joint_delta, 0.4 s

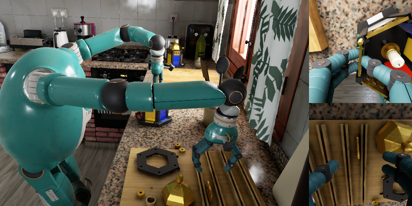R joints 97 67 -77 38 -83 100 -1, 561 -505 121, -8 1 -100, -99 10 8, 68, tips 0 -43 142, 12 42 143, -12 42 143. L joints 113 51 -81 97 -77 92 -42, 475 102 143, 5 9 -99, -36 -93 -10, 0, tips 0 8 144, 12 -7 146, -12 -8 146. Torso joints 465. Base. Camera 302 -1084 580, 12 91 -40, 99 -12 3

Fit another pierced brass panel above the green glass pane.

R501500500500500500500558t500469504i500529504m500529504 L499500499500500500500500t500482490i500515493m500516492 B500500500
